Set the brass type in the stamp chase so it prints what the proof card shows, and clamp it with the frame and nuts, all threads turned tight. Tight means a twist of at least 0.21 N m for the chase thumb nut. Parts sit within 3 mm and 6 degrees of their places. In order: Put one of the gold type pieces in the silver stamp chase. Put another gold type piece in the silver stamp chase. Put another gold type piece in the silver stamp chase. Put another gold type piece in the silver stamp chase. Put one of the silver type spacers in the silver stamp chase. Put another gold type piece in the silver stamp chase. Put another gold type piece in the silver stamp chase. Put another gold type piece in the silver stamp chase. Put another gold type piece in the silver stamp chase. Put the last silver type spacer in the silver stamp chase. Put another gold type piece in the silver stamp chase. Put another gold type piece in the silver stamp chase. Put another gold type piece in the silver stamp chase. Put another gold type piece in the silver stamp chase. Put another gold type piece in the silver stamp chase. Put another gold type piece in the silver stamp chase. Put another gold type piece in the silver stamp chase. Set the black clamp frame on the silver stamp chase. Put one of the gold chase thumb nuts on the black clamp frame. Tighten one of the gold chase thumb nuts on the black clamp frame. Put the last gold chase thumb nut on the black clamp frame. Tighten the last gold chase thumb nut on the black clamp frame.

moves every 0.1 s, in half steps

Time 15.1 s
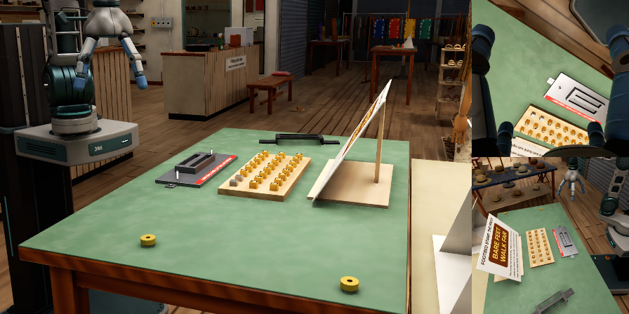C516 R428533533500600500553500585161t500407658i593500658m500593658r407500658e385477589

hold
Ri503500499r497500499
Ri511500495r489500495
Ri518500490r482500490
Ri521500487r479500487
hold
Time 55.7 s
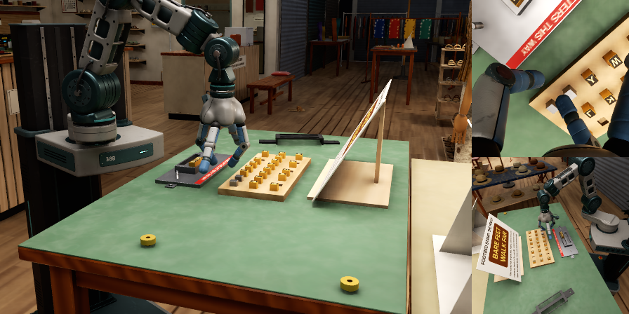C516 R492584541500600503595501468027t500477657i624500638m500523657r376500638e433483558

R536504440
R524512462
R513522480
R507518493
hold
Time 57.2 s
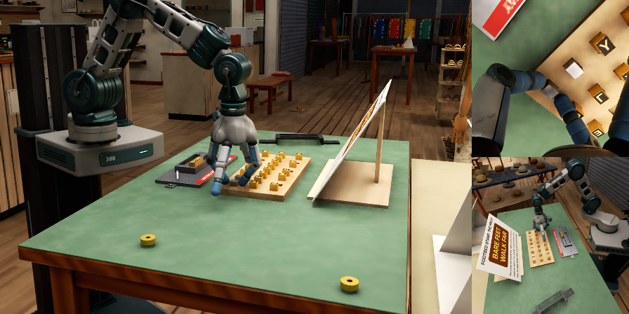C516 R498592531501600503594500467023t500479657i621500640m500520656r379500640e441488552

Ri496500504r504500504
Ri496500503r504500503
Ri496500503r504500503
Ri499500501r501500501
hold
Ri499500501r501500501
Ri501500499r499500499
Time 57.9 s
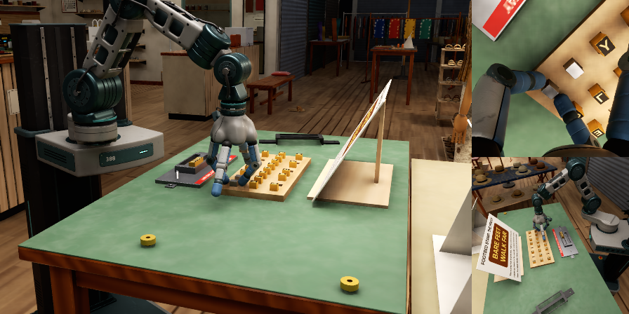C516 R498592531501600503594500467022t500479657i617500644m500520656r383500644e441488552

Ri502500498r498500498
Rt500503501i507500494m500498502r493500494
hold
Rt500504500m500497501
R500502500t500505500m500495500
Rt500505500m500494500
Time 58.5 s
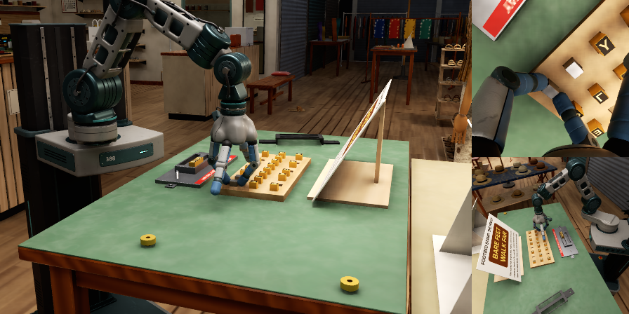C516 R498592531501600502594500467017t500482658i623500639m500518658r377500639e441488552

Rt500501499m500497498
R499500501501502501500t500501498i499500501m500496497r501500501
R499488501i497500502r503500502
R500468500i497500503m500497498r503500503
R499454504i497500503m500498499r503500503
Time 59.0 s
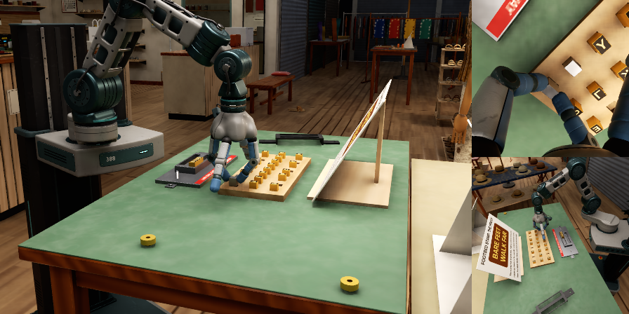C516 R498589531501600503594500466015t500482657i621500640m500517657r379500640e440487553

R493452513i495500504r505500504
R483462533i497500502r503500502
R473478554
R464490572500498500500i498500501r502500501
R457494585
